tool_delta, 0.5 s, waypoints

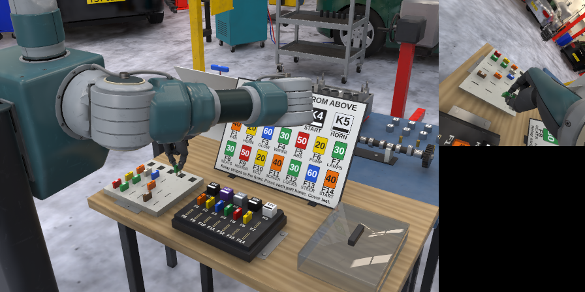R -147 647 1123, -1 100 1, -80 -1 59, 0, tips 15 36 124, 17 55 125, 7 44 66, -9 40 59, -21 40 54. Base. Camera 1610, -2 47 88, 100 4 0

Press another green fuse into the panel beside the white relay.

R518370499500501500501t501508498i501491497m500501496r499501498l500502497 B500500500
